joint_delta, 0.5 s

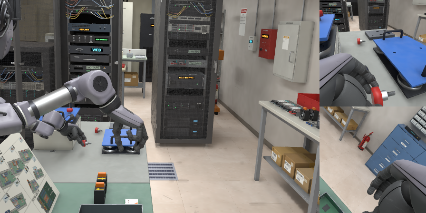R joints -10 38 126 26 -74 23, 429 -380 303, 0 0 -100, 100 0 0, 31, tips 15 24 125, 22 69 125, 5 69 125, -11 40 66, -27 37 59. L joints -21 5 81 -55 -31 132, 372 358 66, 56 -16 -81, -27 -96 0, 27, tips 14 -25 124, 22 -67 125, 5 -67 125, -12 -41 58, -27 -39 53. Torso joints 739. Base. Camera 188 -1352 668, 32 92 -23, 95 -32 4

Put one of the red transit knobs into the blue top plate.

R501500500500500500501t500500500i500501500m500500500r500500499l500500500 L480497796727232135485t506461483i498522492m500519492r500499499l500499498
